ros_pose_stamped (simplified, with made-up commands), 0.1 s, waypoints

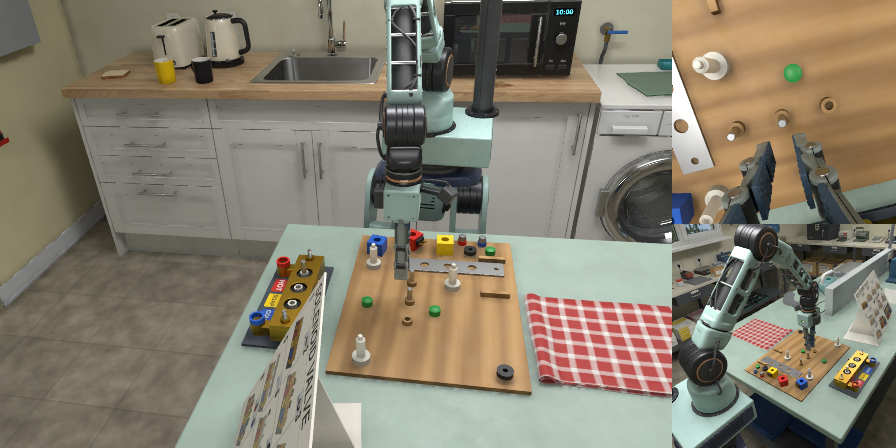R 532 17 98, 1 0 -100, 100 7 1, 22. Base. Camera 1386 148 709, -82 -25 -51, -26 96 -5
pose: {position: {x: 0.5317, y: 0.0173, z: 0.0980}, orientation: {x: 0.681, y: 0.732, z: 0.001, w: 0.004}}
gripper: {position: 0.0216}
base: {forward: 0.0000, left: 0.0000, turn_left: 0.000}

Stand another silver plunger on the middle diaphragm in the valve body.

pose: {position: {x: 0.5330, y: 0.0333, z: 0.0823}, orientation: {x: 0.681, y: 0.732, z: 0.004, w: 0.003}}
base: {forward: 0.0001, left: 0.0001, turn_left: 0.000}
